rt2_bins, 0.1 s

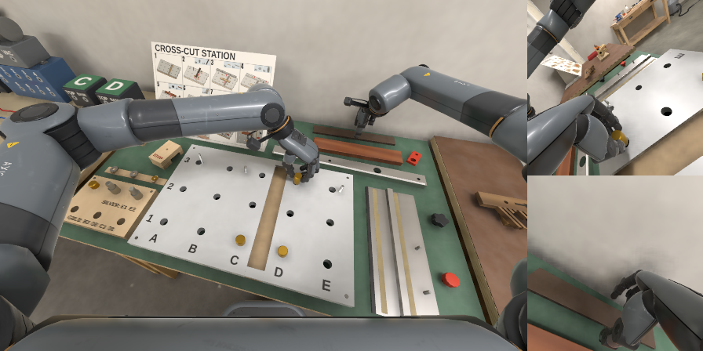R 708 -345 46, -1 -1 -100, 92 -38 0, 34, tips 17 12 124, 27 81 125, 6 44 75, -13 40 67. L 463 -94 88, -3 0 -100, 26 97 -1, 14, tips 16 -32 124, 25 -63 125, 6 -62 124, -13 -55 121. Base. Head 0 53. Camera 125 0 535, 60 0 -80, 0 -100 0

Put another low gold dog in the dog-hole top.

0 128 128 128 128 128 128 165 128 128 128 128 128 128 128 128 128 128 128 128 128 128 126 128 128 128 254 128 128 128 128 128 128 128 128 128 128 128 128 128 128 128 128 128
